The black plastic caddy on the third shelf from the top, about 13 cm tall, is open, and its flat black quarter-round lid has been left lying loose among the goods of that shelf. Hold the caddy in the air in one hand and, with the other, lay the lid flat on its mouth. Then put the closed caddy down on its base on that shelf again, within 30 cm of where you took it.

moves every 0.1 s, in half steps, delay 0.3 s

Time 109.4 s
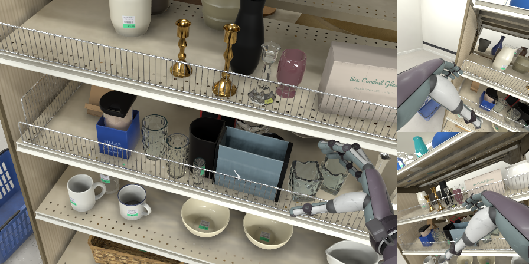C542 R555646384431541559546461580114t515476637i521609641m504609641r487610636l472611618e531582283 L392631427570562534535512407114t515524637i521391641m504391641r487390636l472389618e367588294

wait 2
L505502502501500502500
L513508507500502504500
L524516512498504510500e515486521
R499498498 L534526518498508514500e522480534
L546538524498510519500e529476544
L556550530498512521500e531474556
L566566532497514524500e535472568
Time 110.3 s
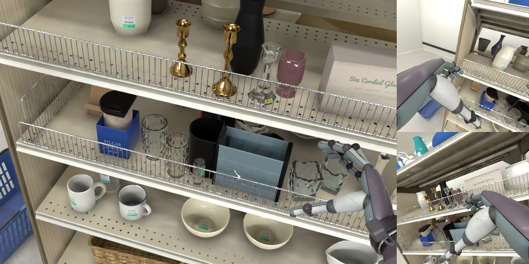C542 R555646384431541559546461580114t515476637i521609641m504609641r487610636l472611618e531582283 L393632427570563534534513407114t515524637i521391641m504391641r487390636l472389618e368587295

L574580534495516525500e534474579
L580596533492518524500e533478591
L585612530492522524500e530484602
L591626525491524522500e524490612
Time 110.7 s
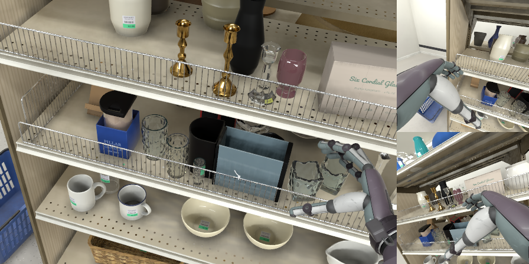C542 R555646384431541559546461580114t515476637i521609641m504609641r487610636l472611618e531582283 L401640432564572529526515405114t515524637i521391641m504391641r487390636l472389618e373583303

L594638517491526518500e516500620
L596644507489526514500
L597646497489526510500
L598644486489526505500
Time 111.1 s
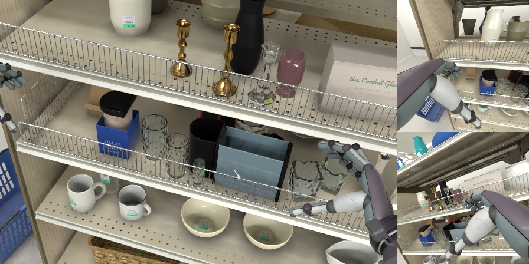C542 R555646384431541559546461580114t515476637i521609641m504609641r487610636l472611618e531582283 L414657437556581519513514402114t515524637i521391641m504391640r487390636l472389618e378580319

L600636476491526500500e471546623
L597624466491524496500
L594604461495520489500
L589582459496516484500
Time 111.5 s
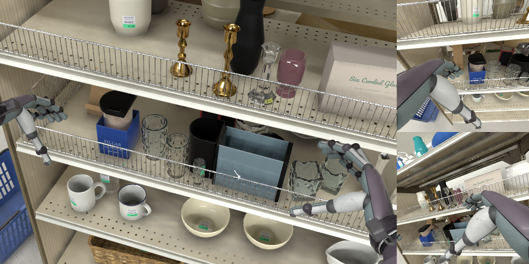C542 R555646384431541559546461580114t515476637i521609641m504609641r487610636l472611618e531582283 L430681437552585505497508400114t515524637i521391641m504391640r487390636l472389618e378582339

L582560462497512481500e420588581
L572540465499508480500
L560522472502504479500e415598553
L547506478504502478500e411602537
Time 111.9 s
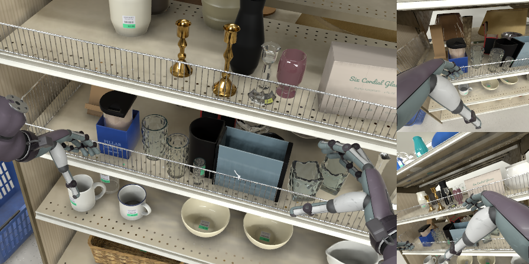C542 R555646384431541559546461580114t515476637i521609641m504609641r487610636l472611618e531582283 L446700431555584495485504401114t515524637i521391641m504391640r487390636l472389618e371593357

L535490484507498478500e410604522
L522478491508494480500e415600510
L512470496508492480500e420594498
L502464504507490483500e427588490
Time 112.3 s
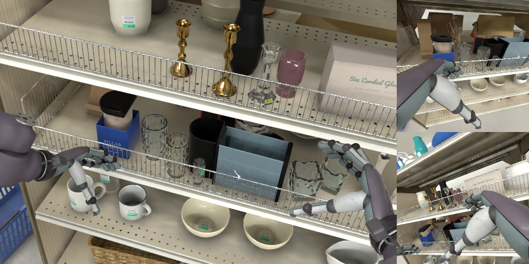C542 R555646384431541559546461580114t515476637i521609641m504609641r487610636l472611618e531582283 L456705426562578493482506402114t515524637i521391641m504391640r487390636l472389618e358607367

L495462507508490485500e436582485
L488462508507490487500e445572481
L486466507508490489500e454560481
L486470507506492490500e464550482
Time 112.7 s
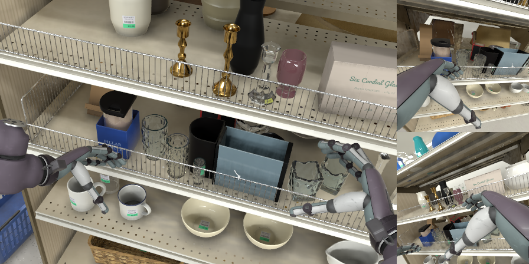C542 R555646384431541559546461580114t515476637i521609641m504609641r487610636l472611618e531582283 L460701425571570499487512402114t515524637i521391641m504391640r487390636l472389618e345622367

L488474506505494493500e472540485
L489482505504496495500e480528488
hold
L497494499501498497500
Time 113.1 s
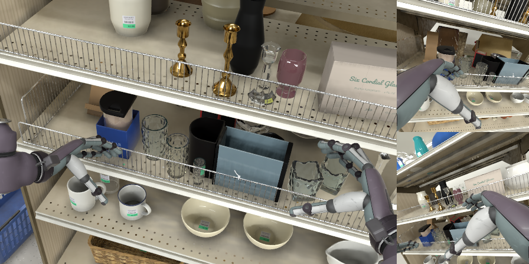C542 R555646384431541559546461580114t515476637i521609641m504609641r487610636l472611618e531582283 L459695427575565506493517402114t515524637i521391641m504391640r487390636l472389618e337632364

hold
hold
hold
hold
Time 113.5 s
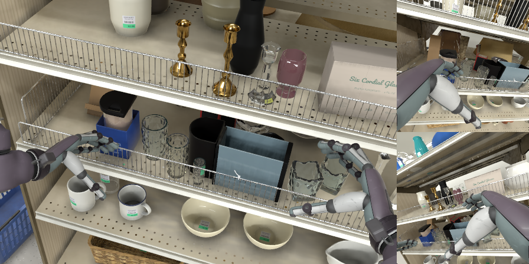C542 R555646384431541559546461580114t515476637i521609641m504609641r487610636l472611618e531582283 L457693428576564508495518402114t515524637i521391641m504391640r487390636l472389618e334636363

hold
L498498496
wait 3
L504496500t500499500i500501500m500501500r500501500l500501500
L525490514t500496502i500505500m500505500r500505500l500504502
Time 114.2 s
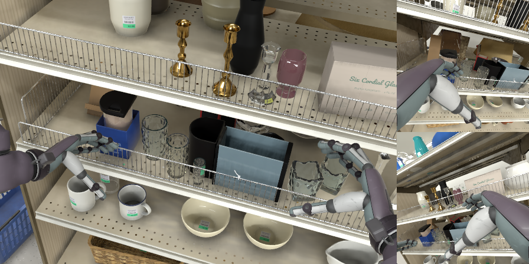C542 R555646384431541559546461580114t515476637i521609641m504609641r487610636l472611618e531582283 L457693428577563508496518402114t515524637i521391641m504391640r487390636l472389618e334636362

L551484530t500495502
L577478550501500502500i500505500m500505500r500505500l500504502
L594474560t500493502i500501500m500499500e576498591
L599472566t500489503i500504501m500501500e585498591
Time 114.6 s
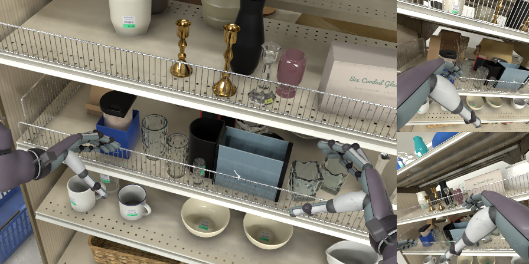C542 R555646384431541559546461580114t515476637i521609641m504609641r487610636l472611618e531582283 L458693428577563508496518402114t515523638i521393641m504392640r487392636l472391619e335636363

L596472565501498502500t500498501i500502500m500501500e586502584
L588474563t500504499i500501500
L580478560503498501500m500501500
L574484561503498501500m500501500
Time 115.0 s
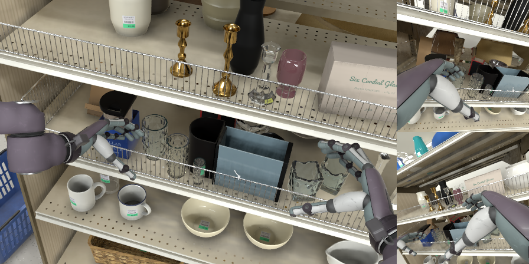C542 R555646384431541559546461580114t515476637i521609641m504609641r487610636l472611618e531582283 L472689437577564508495518402103t515514641i521397641m504395641r488396636l472394621e345636377

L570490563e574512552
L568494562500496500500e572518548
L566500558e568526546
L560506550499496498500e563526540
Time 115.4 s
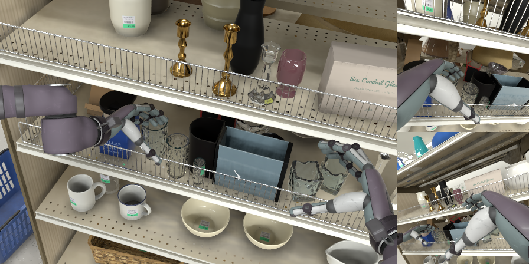C542 R555646384431541559546461580114t515476637i521609641m504609641r487610636l472611618e531581283 L487686449576564509496519402105t515518640i521398641m504397640r488396636l472395621e359635387

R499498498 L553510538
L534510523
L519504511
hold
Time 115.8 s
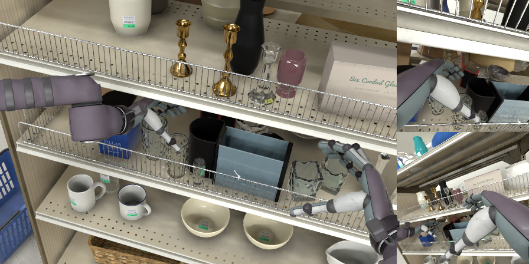C542 R555646384431541559546461580114t515476637i521609641m504609641r487610636l472611618e531582283 L496686458576564510497518402105t515518640i521398641m504398640r488397636l472395621e370638395

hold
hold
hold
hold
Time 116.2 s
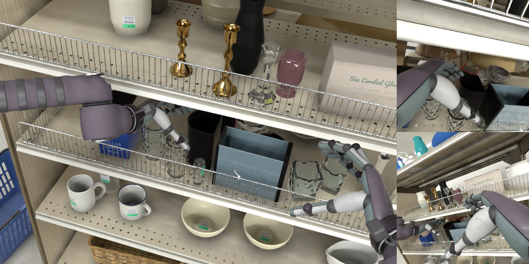C542 R555646384431541559546461580114t515476637i521609641m504609641r487610636l472611618e531582283 L501687461576564510498518402105t515518640i521398641m504398640r488397636l472395621e375640397

L497498499
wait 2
L498490505504492503500t500503499i500496500m500497500r500497500l500497499
L501484515509484504500
L507480523515478503500r500498500
L516484530518476504500
L529500530517478503500
L541518526514482502500e557540527
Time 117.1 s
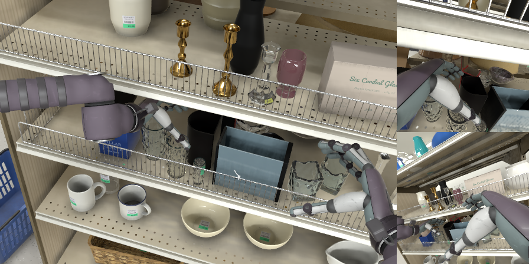C542 R555646384431541559546461580114t515476637i521609641m504609641r487610636l472611618e531582283 L501686463575565516502521402110t515520639i521395641m504395641r487394636l472392620e375640398

L543534518510488502500e554548526
L540540513504492503500
L535536507
L530534502496498502500
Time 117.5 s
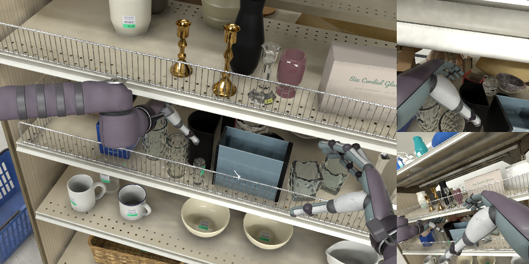C542 R555646384431541559546461580114t515476637i521609641m504609641r487610636l472611618e531582283 L506687468571564529513529405111t515521639i521394641m504395640r487394636l472392620e382643401

L526532502495498503500
L525530501494500501500
L521526501
L517520498496500500500
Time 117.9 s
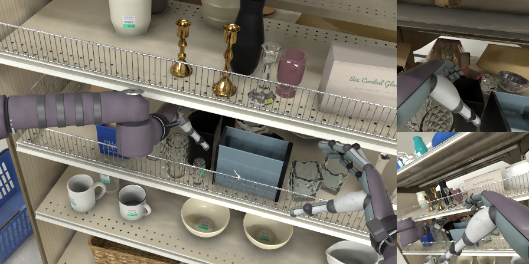C542 R555646384431541559546461580114t515476637i521609641m504609641r487610636l472611618e531582283 L511693470569565531515529406111t515521639i521394641m504395640r487394636l472392620e389649404

L511512499
hold
hold
hold
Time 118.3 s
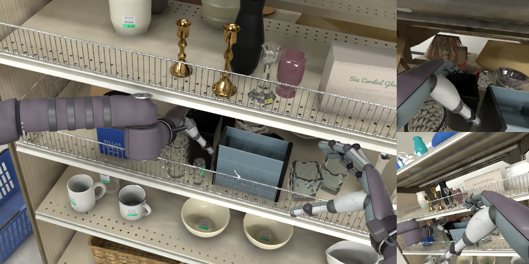C542 R555646384431541559546461580114t515476637i521609641m504609641r487610636l472611618e531582283 L515697470569566529515527405111t515521639i521394641m504395640r487394636l472392620e393651405

L497498499
hold
Lt500493501i500504500m500505500r500505500l501504501
hold
L499498498t500494500i500504500m500505500r500505500l500506500
Lt500501500i500499500m500505500r500505500l500505500
Lm500505500r500505500l500505500
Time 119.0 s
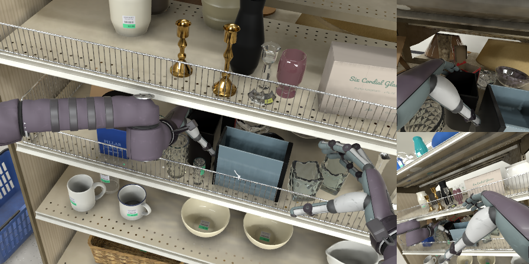C542 R555646384431541559546461580114t515476637i521609641m504609641r487610636l472611618e531582283 L516698470569566529515526405109t515519639i521395641m504396640r488395636l472393620e394651405

Lm500505500r500505500l500505500
Lt500488502i500505501m500501500r500502500l500501500
Lt500479503i500509501m500501500
Lt500474503i500512501m500504500r500499500
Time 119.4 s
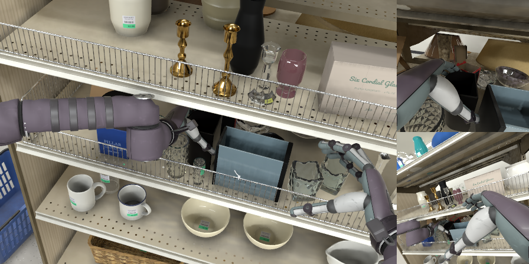C542 R555646384431541559546461580114t515476637i521609641m504609641r487610636l472611618e531582283 L516698470569566529515526405104t515518639i521396641m504402640r488402636l473401621e394651405

Lt499478503m500507500r500504500
hold
Lt499480502i499510501
Lr501505500
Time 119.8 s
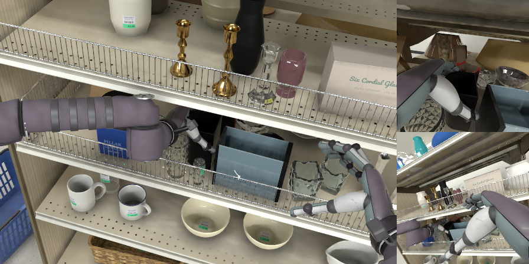C542 R555646384431541559546461580114t515476637i521609641m504609641r487610636l472611618e531582283 L516698470569566529515526405098t516513640i521398641m504401640r487403636l473402621e394651405

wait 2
Rt500503501i500498500m500499500r500497500l500498501 L496482493504502500500
Rt500511503i500494501m500497500 L495466487508504498500
Rt500504501i500498500m500499500 L495450478517510494500e475490495
Rt500498500m500498500 L494444471525514492500e463500494
L493442468532514488500e457516495
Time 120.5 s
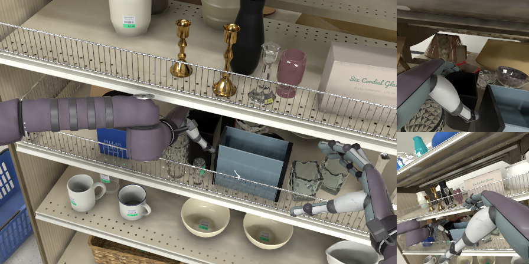C542 R555646384431541559546461580114t515478638i521608641m504609641r487608636l472610619e531582283 L516697470569566529515527405097t515513640i521400641m504402641r488404636l473402621e394651405

L492442466537514485500
L491450464540512482500
L489456465544510480500
L486466464543506478500t498479503m501506500r500503500
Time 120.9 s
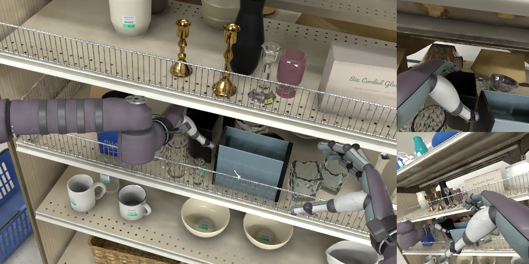C542 R555646384431541559546461580113t515478638i521607641m504607640r487607636l472609619e531582283 L515689467573560532510537408097t515513640i521400641m504402641r488404636l473402621e389650404

L486472464544504477500
L484482463544502477500e473604491
L485488463546500476500e481608489
L485492463546498476500e486608487
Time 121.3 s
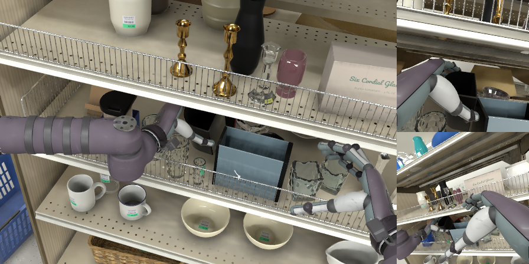C542 R555646384431541559546461580114t515478638i521607641m504607640r487607636l472609619e531581283 L514681461581542541510558419097t514513640i521400641m504402641r487404636l473402621e382657403

L486494460546496476500t501479502i499508501r501504500e499604485
L487496457545494479500
L487498453546494481500
L488498450543494483500
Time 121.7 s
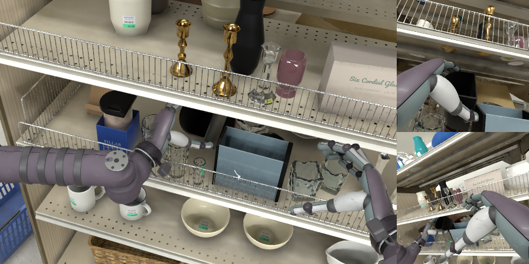C542 R555646384431541559546461580114t515478638i521607641m504607640r487607636l472609619e531582283 L512678456585521549519575436097t514513640i521400641m504402641r487404636l473402621e378673402

L489498447539494484500
L488494446534494487500
L486490442527496491500
L486484442516496496500
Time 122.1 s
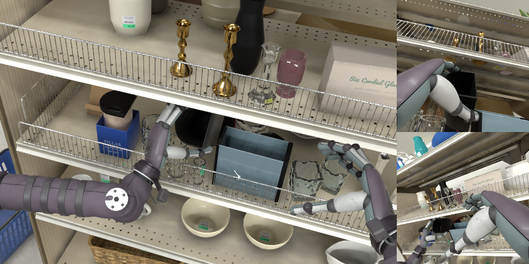C542 R555646384431541559546461580114t515478638i521607641m504607640r487607636l472609619e531582283 L510677449584499554529586457097t515513640i521400640m504402641r487404636l473402621e379687399

L486478442505496502500
L486472446492496506500e479494495
L486470451480496508500e479486498
L487470453468496512500
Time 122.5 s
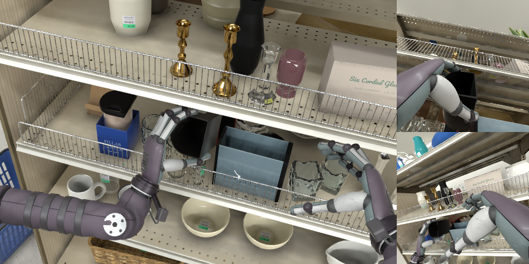C542 R555646384431541559546461580114t515478638i521607641m504607640r487607636l472609619e531582283 L508675440582488556533589469097t515513640i521400640m504402641r487404636l473402621e379692398

L489472452462498513500
L490476454458498515500
R496502500500498500500 L492480457456498516500
R482518514498492505500 L494486462455498517500
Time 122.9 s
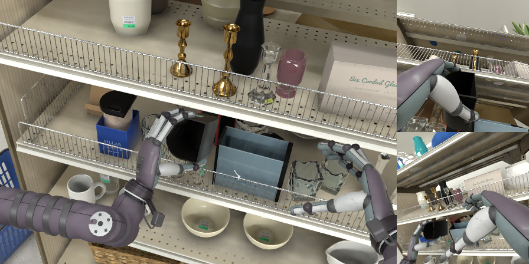C542 R555646384431541559546461580114t515478638i521607641m504607640r487607636l472609619e531582283 L506672433581496558531587462097t515513640i521400640m504402641r487404636l473402621e376690397

R465540529496484513500 L495488464453500517500
R448562547493476522500 L495492469452500516500e513468511
R434578559491470527500 L494496471452500516500e519470511
R425588568488470529500 L494500471452500516500e519478511
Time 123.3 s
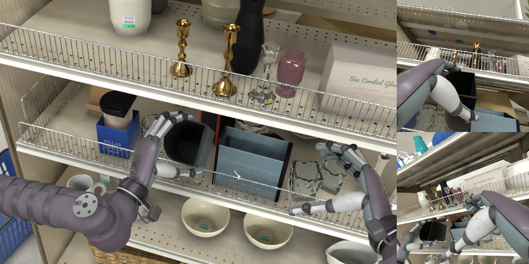C542 R554648385429540558544462581114t515478638i521607641m504607640r487607636l472609619e532582284 L504670426580520557524576440097t515513640i521400640m504402641r487404636l473402621e375684399

R421594570483470529500 L495502473454498515500e524482512
R418592569473476525500 L494504476454498515500
R421588565464484518500 L497508477456498516500t499481503
R423580560464492509500 L496510479458500515500
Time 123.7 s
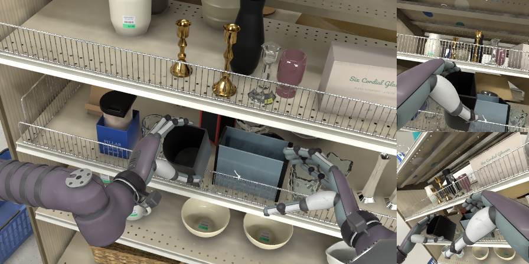C542 R543660394416532543536473589114t515478638i521607641m504607640r487607636l472609619e543587295 L504671421577541549518559421097t515513640i521400640m504402641r487404636l473402621e378679401

R429572554470496502500 L494510480463500512500e522494507
R438562545479500499500 L494510485467500510500e522500504
R449552537488500499500 L496508488472500507500
R467534524 L498504492
